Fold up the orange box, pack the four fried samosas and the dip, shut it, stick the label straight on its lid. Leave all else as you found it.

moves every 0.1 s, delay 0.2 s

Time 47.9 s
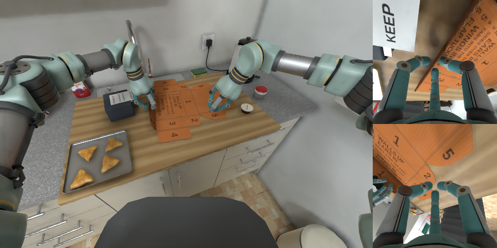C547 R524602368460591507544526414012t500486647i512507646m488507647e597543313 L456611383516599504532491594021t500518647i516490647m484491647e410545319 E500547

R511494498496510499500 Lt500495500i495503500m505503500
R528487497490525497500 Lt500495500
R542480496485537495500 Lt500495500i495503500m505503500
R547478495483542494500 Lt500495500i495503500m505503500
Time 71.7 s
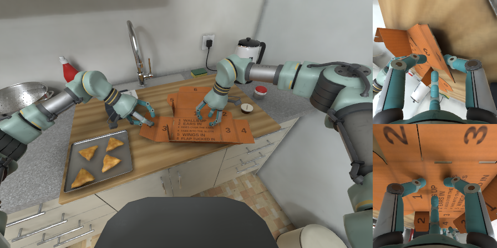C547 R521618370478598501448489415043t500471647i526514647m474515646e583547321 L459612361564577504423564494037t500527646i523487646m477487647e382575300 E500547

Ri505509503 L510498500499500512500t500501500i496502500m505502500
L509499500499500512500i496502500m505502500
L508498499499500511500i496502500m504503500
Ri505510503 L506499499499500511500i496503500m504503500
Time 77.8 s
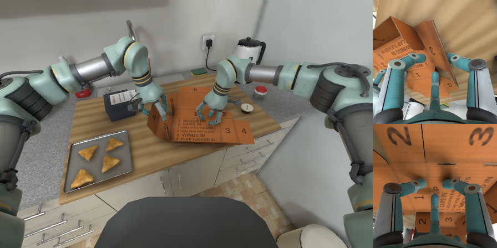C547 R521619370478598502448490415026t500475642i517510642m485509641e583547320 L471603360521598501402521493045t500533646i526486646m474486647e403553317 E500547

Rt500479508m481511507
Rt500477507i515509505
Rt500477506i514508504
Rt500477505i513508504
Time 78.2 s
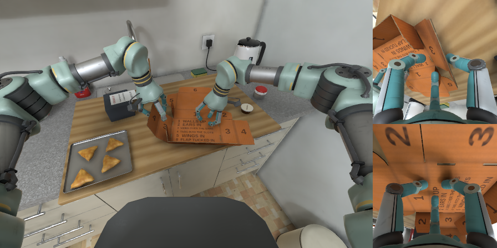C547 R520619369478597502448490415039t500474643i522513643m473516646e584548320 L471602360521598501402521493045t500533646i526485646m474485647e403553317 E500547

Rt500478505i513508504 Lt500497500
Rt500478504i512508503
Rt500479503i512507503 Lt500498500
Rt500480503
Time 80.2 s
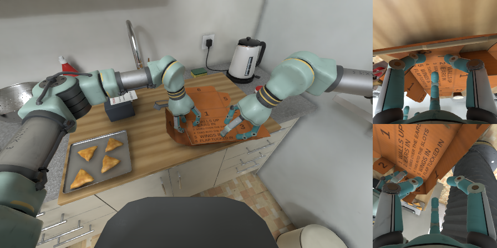C547 R535598332459591509514516402056t500464647i531518647m469518647e619540294 L498616357523597499454512588043t500530646i525485646m474485647e423556324 E500547

R498526499504491502500 Lt500501501i501500501
R499514502 Lm501501499
Lt500498500i496503500m506503498
R499500501500500500500 L499509498t500494499i491507498m511506496
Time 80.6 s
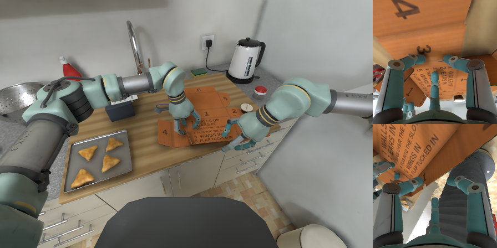C547 R535609329455589508528523407055t500464647i531518647m469518647e623547292 L498619358522598500454510588042t500529645i525484645m474485647e423559324 E500547

Lt500493498i489508496m512507495
Li493506497m507504497
Lt500499501i499501500m499500501
Lt500508504i510494504m488493504
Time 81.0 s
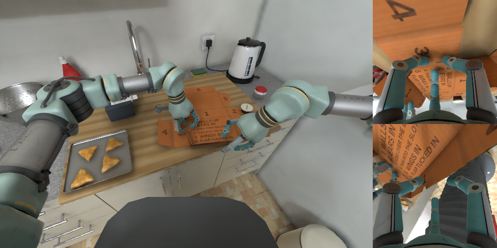C547 R535610329455589508529523407055t500464647i531518647m469518647e623548291 L498619358522598501454510588024t500523643i517490643m485491643e423559324 E500547

R499498498 Lt500511505
Lt500512505i510495503
Lt500512505i509495503
Lt500512505i509495503m499499501
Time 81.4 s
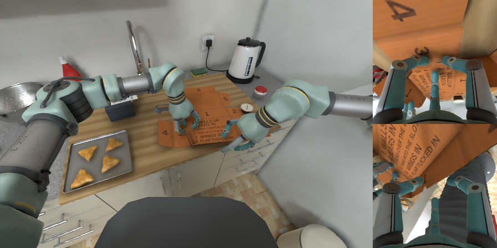C547 R535610329455589508529523407055t500464647i531518647m469518647e623548291 L498619358522598501454510588034t500525644i520488644m476486646e423559324 E500547

Lt500512505i509495504
Lt500513504i509495503
R499499500 Lt500514504i510495503
L496507499498501500500t500514504i510495503
L491505501498502500500t500515504i510495503
L483505503498503500500t500515504i510495503
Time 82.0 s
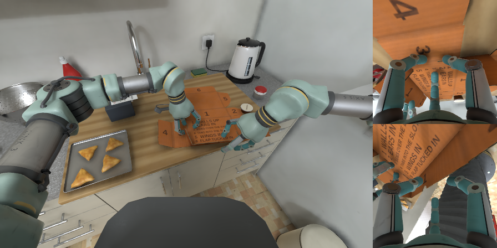C547 R535610329455589508529523407055t500464647i531518647m469518647e622548292 L498618358522598501454510588039t500526646i523486645m474485647e423559325 E500547

L475506505499504500500t500515504i510496503
L469506506499506500500t500515503
L466507506499507500500i508500502
L466507506499506500500i507502502
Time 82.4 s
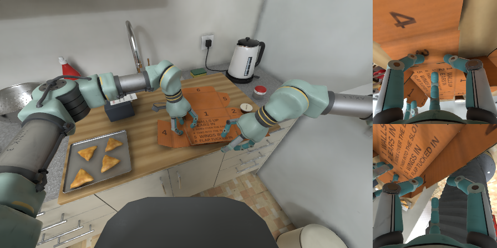C547 R534610329455589508529523407055t500464647i531518647m469518647e622548292 L494618359522598499458510590045t500530647i527481647m474485647e420558324 E500547

L469507506499505500500t500510502
L475507504498504500500t500507501i506503501
L481508502498504500500t500505501i505503501
L488508500t500503501i505503501
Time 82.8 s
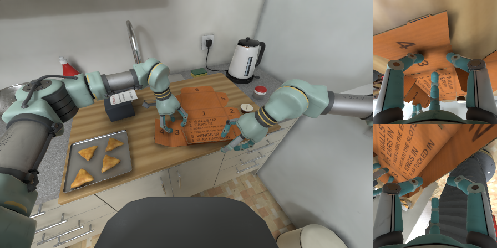C547 R535609329455589508529523407055t500464647i531518647m469518647e622547292 L484618361522598498466510593050t500536648i528482648m474485647e414557322 E500547

Lt500503501i505503501
L495507499t500502501i505503501
Lt500501501
Lt500500501
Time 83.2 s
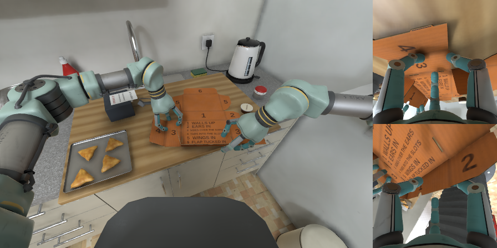C547 R535609329455589508529523407055t500464647i531518647m469518647e622548292 L480618362522598497469510595048t500535648i527484647m474485647e411556321 E500547

R498498499500501499500t500505500i496498500m504498500 Lt500500501
R498492495501506497500t500512500i489494500m510494500 Lt500499500i505504500
R498485490503512494500t500512500i489494500m510494500 Lt500499500i504504500
R498479486504517492500t500513500i489494500m510494500 Lt500498500
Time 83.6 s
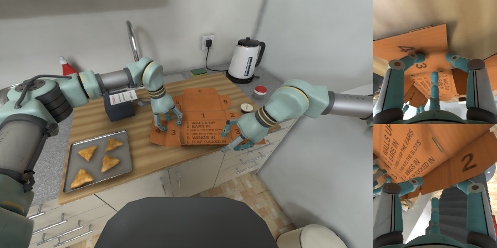C547 R535609329455589508528523407054t500465647i531518647m470518647e622547292 L480618363522598497469510595047t500534648i527484647m474485647e411556321 E500547

R497479487504518492500t500506500i492496500m508495500 Lt500498500i503504500
R497489496504517493500t500508497i490494496m509494496
R496501505503515494500t500504500i497498500m503498500 Lt500497500i503504501
R495512509t500505498i494496497m506497497 Lt500497500
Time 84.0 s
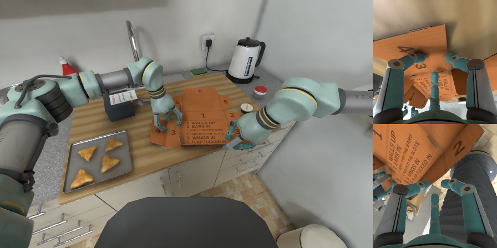C547 R535604326465592519513525404027t500480647i519511647m481511647e621542292 L480618363522598497469510595046t500533647i527485647m474485647e411556321 E500547

R494517508500504498500t500513494i484491491m516491491 Lt500497500i502503501
R493520507500501499500t500502499i498498499m502499499 Lt500497500
R493519505t500508496i490494494m510494495 Lt500497500
R495513503t500507497i491494495m509495495
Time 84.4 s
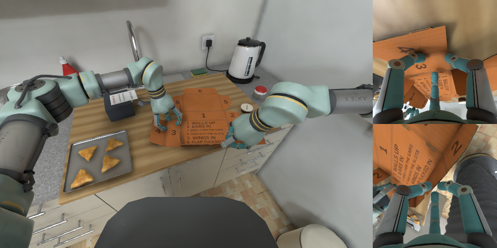C547 R534606328473593525502527404009t500487644i510506644m489506643e617542297 L480618363522598497469510595045t500531647i527485646m474485647e411556321 E500547

R497507501t500507497i491495495m508495496e498501503
Rt500504499i495497498m504497498e497498502
Lt500497499i502502501
Rt500505499i494496497m505496497
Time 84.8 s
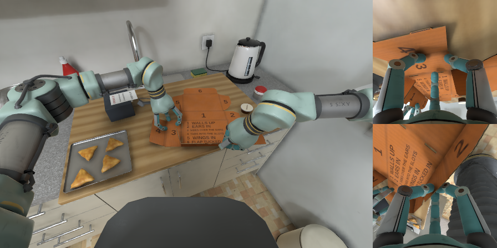C547 R532611330473593526502527404000t500491642i506504642m494505642e615545299 L480618363522598497469510595044t500530647i526486646m474485647e411556321 E500547

Rt500504499i495496497m504496498
Rt500504498i494495496m505495497 Lt500499500
Rt500512493i485490488m515489489
Rt500514492i483488487m517488487 Li504500502
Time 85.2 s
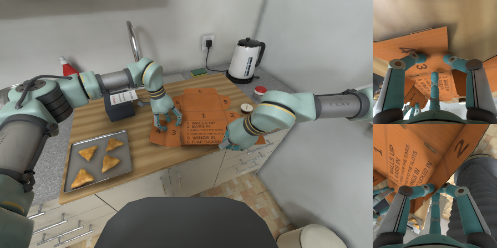C547 R532611330474593526502527404001t500491643i506505643m494506642e615544300 L479618363521598496469511594042t500528646i525487646m474485647e412557321 E500547

Rt500514492i482488486m518488487 Lt500501501
Rt500515491i481488485m518488486
R499501500i481487485m518487485
Rt500516490i480487483m519487484 L500503497t500502501i504499502
Rt500517490i479486483m520486483 L504490496499497499500
Rt500517489i478486481m521486482 L511474494499495499500i505498502
Rt500518489 L527464490500493499500t500501500i503498501
Rm522485481 L541465486500493500500i499499499
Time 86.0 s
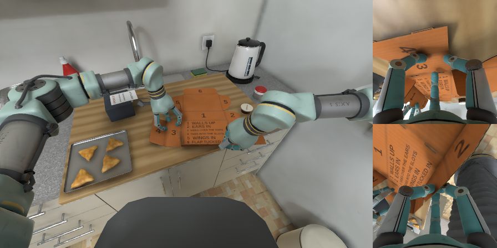C547 R532611330473593526502527404000t500492642i505505642m495505642e615544299 L480618362521598496468511594043t500529647i526487647m474485647e412556321 E500547

L553476482500492500500i497500499
L556487482500492500500i497500499
L550501485500492500500
L539514488500493500500
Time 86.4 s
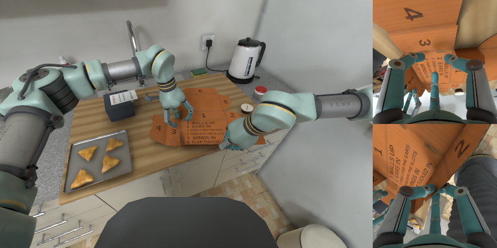C547 R532611329473593526502527404000t500493642i505505642m495505642e615544299 L493607358522598497460511591045t500530647i528485647m474485647e419550323 E500547

L523523493500494500500
L509526496500496499500
L501517498
L499508499
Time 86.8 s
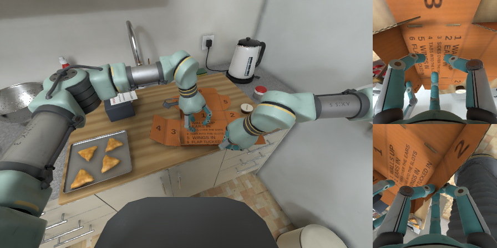C547 R532611329473593526502527404000t500493642i505505642m495505642e615544299 L508610353522598499452511587044t500530647i526485647m474485647e431553325 E500547

L499500499
hold
hold
hold
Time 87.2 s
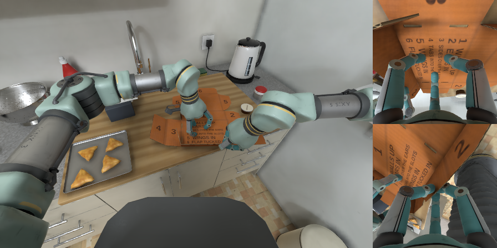C547 R532611329473593526502527404000t500493642i505505642m495505642e615544299 L509615353523597500450512586044t500530647i526485647m474485647e431557325 E500547

hold
L497499499
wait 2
L499499498
hold
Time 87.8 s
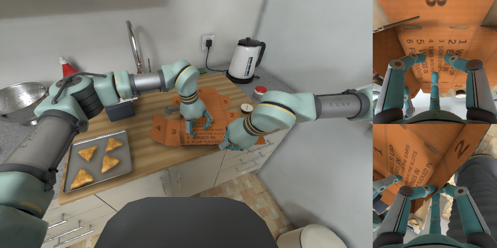C547 R532611329473593526502527404000t500493642i505505642m495505642e615544299 L509615353523597500450512586044t500530647i526485647m474485647e430557325 E500547

hold
R494501500 L494499500
R488501501500501500500 L488499502
R480501502500502500500 L481499504500501500500
R475500503 L477498505500502500500
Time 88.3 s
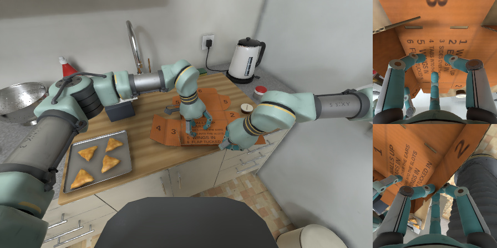C547 R532611330473593526502527404000t500493642i505505642m495505642e615544299 L508615353523597500450512586044t500530647i526485647m474485647e430557325 E500547

R472500502499502499500 L475498505500503500500
R473500502499502499500i478485480 L477498504
R479500501 L481499503500502500500
R485500501500501500500 L487499502
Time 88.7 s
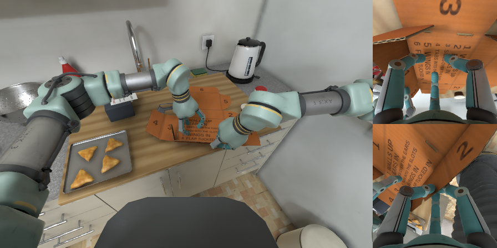C547 R524612331474593527499528404000t500493642i505505642m495505642e608544305 L501615355523597499452512587044t500530647i526485647m474485647e424556324 E500547

L493502502
L497505503
L498509502
L499511500
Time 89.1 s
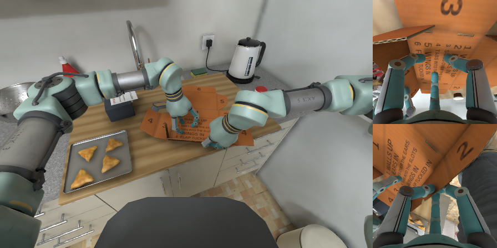C547 R519612332475593527498527404000t500493642i505505642m495505642e602544310 L496615356523597499454512588044t500530647i526485647m474485647e421556323 E500547

L499511499
L499510499
L499510498
hold
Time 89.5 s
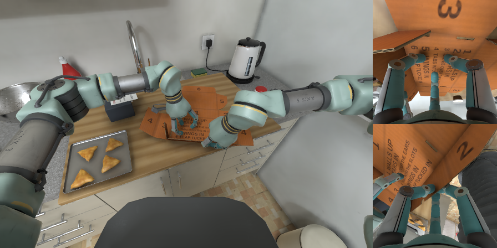C547 R519612332475593527497528404000t500493642i505505642m495505642e602545310 L495618357523597499454512588044t500530647i526485647m474485647e421558323 E500547

hold
R499497504
R499495508 Li500502501
R500494511 Lt500502501
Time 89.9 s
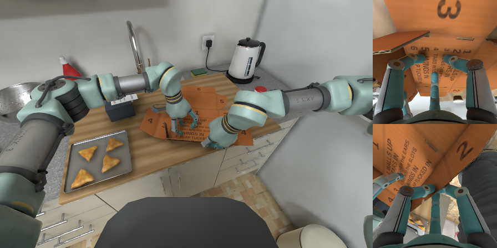C547 R519612332475593527498528404000t500492643i505505642m495505642e602545310 L495618358522597500454511588044t500529646i526484646m474485647e421558324 E500547

R500494511
R500496512
R500497512t500516490i480487484m520488484
R500497509t500513492i485489488m515490488 Lt500502501i500503501
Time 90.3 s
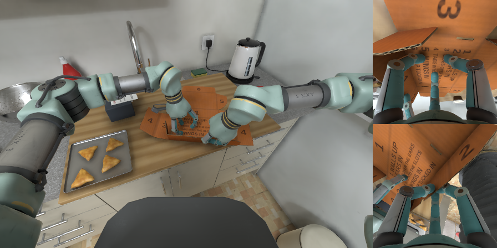C547 R519610335475593527498527404000t500492643i505505642m495504642e602544310 L495618358522598500454511588044t500529646i526484646m474485647e421558324 E500547

R499498505t500516490i482487485m518488485
Rt500518488i479485482m521487482
Rt500519487i478484481m522486481
Rt500520486i478484480m523486480
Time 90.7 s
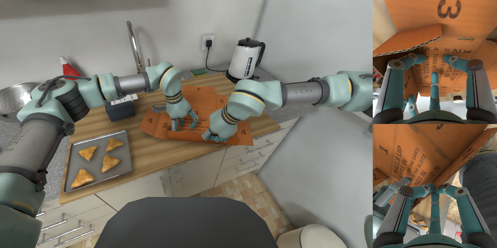C547 R519610338475593526498526404000t500491644i504506642m494505642e602544310 L495618358522598500454511588044t500530646i526484646m474485647e421558324 E500547

Rt500516490i483487486m518489486 Lt500502502
Rt500505497i494495496m507496496
Rt500499500i501500500m499500500
Rt500498500i502501500m498501500
Rt500497500i503502500m498502500 Lt500503501
Rt500496500i503502500m497502500 Li500503501
Rt500492501i509503502m494503502 Li500504501
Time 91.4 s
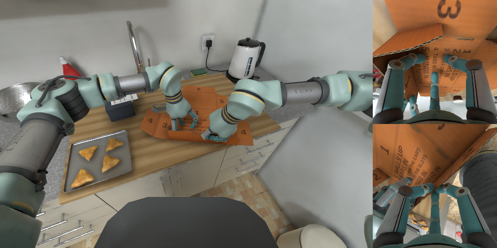C547 R519610339475593527498527404004t500489644i506507643m492505643e602544310 L495618358522598500454511588043t500529647i526484647m474485647e421558324 E500547

Rt500492502i512504504m492504503
Rt500493502i514504504m493503503
Ri512503504m495503502 Lt500503501
Rt500498501i509502502m497502501
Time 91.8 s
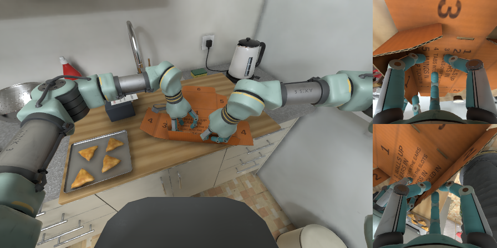C547 R519610339475593527498527404019t500481645i515510645m486509645e602544310 L496618358522598500454511588044t500530647i526485647m474485647e421558324 E500547

Ri506501502m498501501
Ri503500501
Ri501499500
Ri499499500m499500500
Ri498498499
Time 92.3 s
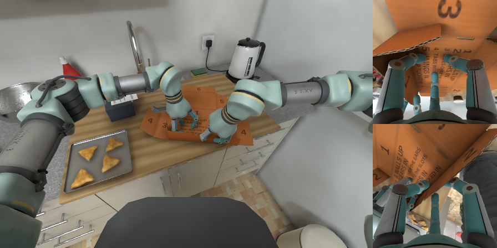C547 R519610339475593527498527404031t500478646i524513648m481511647e602544310 L496618358522598499454511588044t500530647i526485647m474485647e421558324 E500547

Ri497498499
Ri496498499
R499500501i495498499
Ri495497499
R499500501i496497499
Ri496497499
Ri497498499
hold
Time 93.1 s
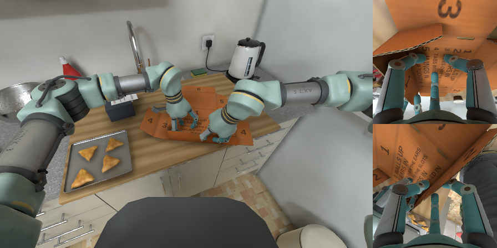C547 R519610339475593527498527404028t500478646i520511647m481511647e602544311 L496618358522598499454511588044t500530647i526485647m474485647e421558324 E500547

hold
R499486498t500491500i506503499m493504500
R501473496500499501500t500486500i514507499m488507500e503483495
R507466493499494503500t500487500i516508499e516481486
R515470490497489506500i510506500
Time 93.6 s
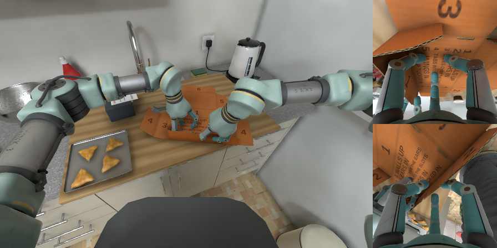C547 R519607339475593527498527404033t500474647i520512646m478513647e602543310 L496618358522598499454511588044t500530646i526485647m474485647e421558324 E500547

R524478487496485507500i503502501
R529487487496484508500
R529501490497484508500
R523514495497486507500 L499510499
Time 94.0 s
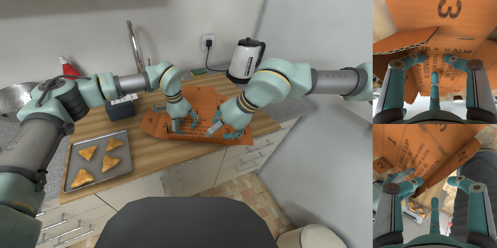C547 R525597335466592520509524403056t500464647i532518646m469518647e610538303 L496618358522598499454511588044t500530646i526485647m474485647e421558324 E500547

R514524500498491504500
R506526504
R501519504 Lt500502502
hold
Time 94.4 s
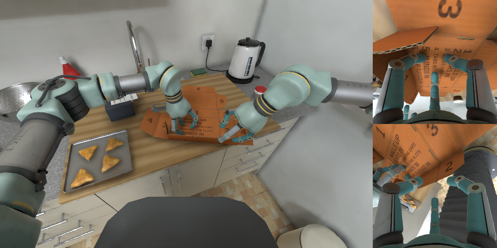C547 R532602333456589511522523405056t500464647i531518647m469518647e620544294 L495618358522598499454511588044t500530646i526485647m474485647e421558324 E500547

hold
hold
R500504496500499501500
R502508495500498503500 Li500504500
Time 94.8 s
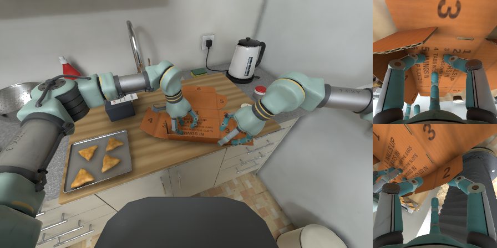C547 R533606334456589511522523405056t500464647i531518647m469518647e620547294 L495618358522598500454511588043t500529647i526485647m474485647e421558324 E500547

R506505502501496507500 Lt500504501
R508496514502493510500
R505492524502491511500
R497493529502490509500
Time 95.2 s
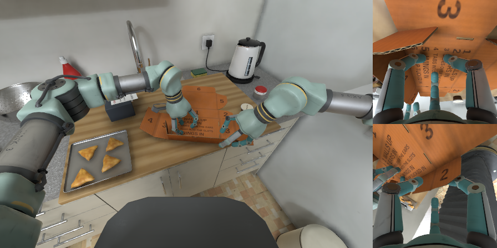C547 R534608334451587510524524406056t500464647i531518647m469518647e622549292 L495618358522598500453511588043t500529647i525485647m474485647e421558324 E500547

R486496528501490506500
R476498525501489502500 Li502500501
R467499516500489500500e470499532
R462500506500489500500e470498530
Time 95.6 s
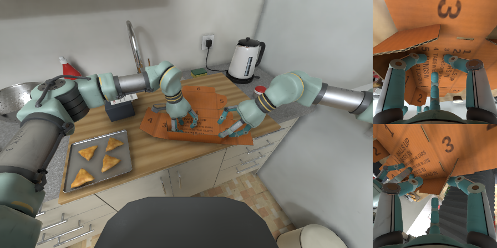C547 R532606343441581504533529410056t500464647i531519647m469518647e621552294 L495618358522598500453510588042t500529646i525487646m474485647e421558324 E500547

R463499494500489500500i500499499 Lt500505502i502500501
R468499486500490500500i500498499 Li503500501
R476499482500492500500 Li503499501
R483496483500494500500i499499500 Lt500506502
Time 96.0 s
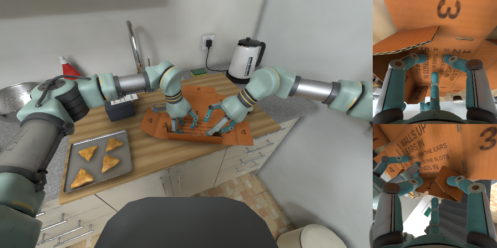C547 R520606345441581496546529416056t500464647i532518647m469518647e611552304 L495618358522598500453511588042t500529646i525486646m474485647e421558324 E500547

R492481493500501499500
R500465505500509497500
R516460521499516496500i499501500 Lt500507502i504498502
R530468533499519496500i500501500
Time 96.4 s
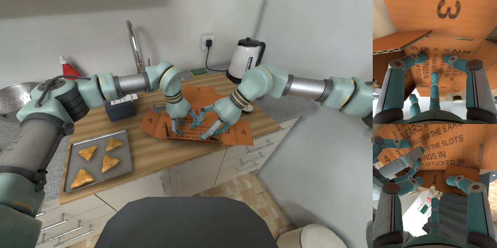C547 R514602340442581494549528418055t500464647i531517646m469518647e607551307 L495618358522598500453510588042t500529646i525486646m474485647e421558324 E500547

R542485542499520495500
R548499544499519495500 Lt500507502
R551508545498519495500 Li505497502
R550510544499520495500 Lt500507502
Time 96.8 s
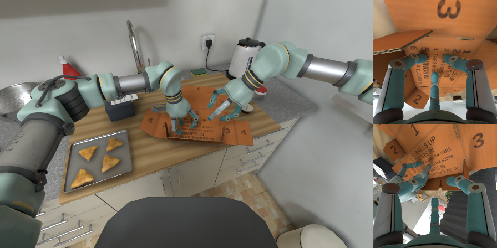C547 R526593353447585506530525408055t500464647i531518646m469518647e610543304 L496618358522598500454510588042t500529646i525487646m474485647e421558324 E500547

R548517544499520494500 Lt500508502i505496502
R542524542499520494500
R530534536499518495500
R517541528500517495500 Li506495503
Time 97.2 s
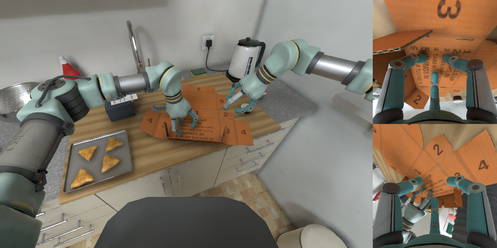C547 R544598369455588516508522403056t500464647i531518646m469518647e612543302 L495618358522598500453510588042t500529646i525487646m474485647e421558324 E500547

R507540519500514496500 Lt500508503
R502533512500511497500e489513510
R500520506500507498500e492507507 Li506494503
Re495502504 Lt500509503
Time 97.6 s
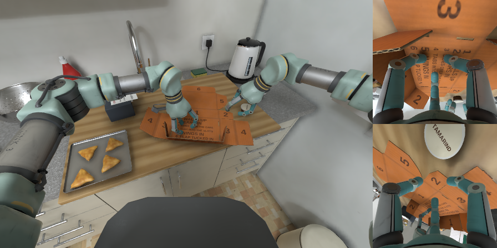C547 R551612379464590523490521403056t500464647i531518646m469518647e609549305 L495618358522598500453511588042t500529646i525486646m474485647e421558324 E500547

Li507494503
hold
hold
Li507493503
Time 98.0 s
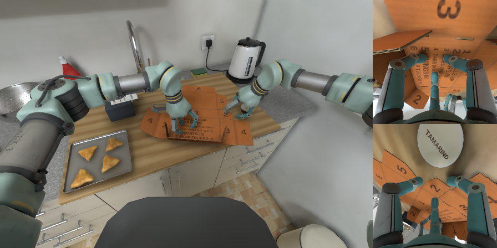C547 R551616380466591525486521403056t500464647i531518646m469518647e608550307 L495618358522598500453510588042t500529646i525486646m474485647e421558324 E500547

Li508493503
R499501500t500505500i496498500m504497500
R497504501499500499500 Li508492503
R494506501t500505500m504497500
R490504501i497499499m503498499
R489502500t500510497i488493496m513493495
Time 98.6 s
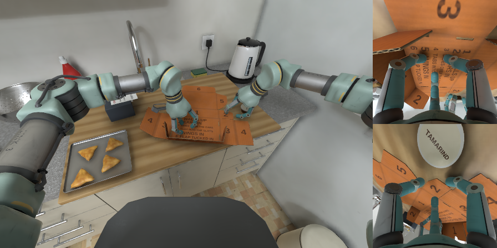C547 R551616381466591524486521403048t500468646i528516646m472516647e607550307 L495618358522598500453510588042t500529646i525486646m474485647e421558324 E500547

R488501500t500517494i480489492m521488491 Li509492503
R490500500t500516494m519489491
R491498500502500502500t500492503i501504503m491505504 Li509493503
R494497499504500506500t500486505i507509504 Lt500507502
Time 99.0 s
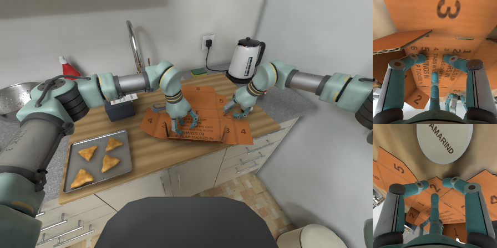C547 R548617381467591524486520403023t500481643i523508644m486507641e605551309 L495618358522598500453510588044t500530647i526484647m474485647e421558324 E500547

R497495497507500510500i508513505 Li507497503
R501493497508500513500i505509502 Lt500505502i506499502
R502492496509500514500i503509501 Lt500505501
R502490497509500513500i501508501 Lt500504501i506500502
